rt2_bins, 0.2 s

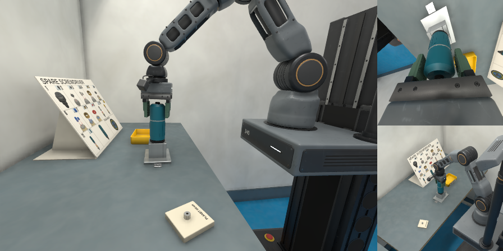R 504 -65 161, -1 0 -100, 99 -14 -1, 59. Base. Camera 469 523 259, -12 -97 -23, -99 12 4

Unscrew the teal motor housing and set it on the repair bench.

0 128 128 128 127 126 43 96 128 128 128
